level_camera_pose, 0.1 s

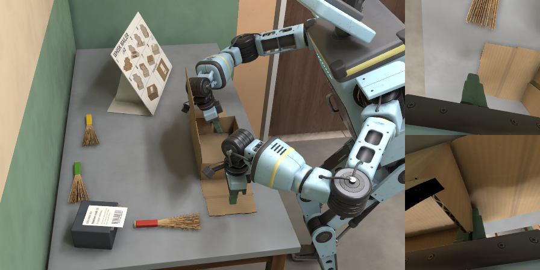R 88 1041 1428, 39 92 5, -13 0 99, 2. L 115 976 984, 0 100 1, -11 -1 99, 0. Base. Camera 1062, 1 60 80, 100 -2 0
R522760607539592505487500599002 L529744496500600501489499599000 B500500500

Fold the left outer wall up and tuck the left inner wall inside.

R523763607540591504488501599000 L529751497501600500487500599000
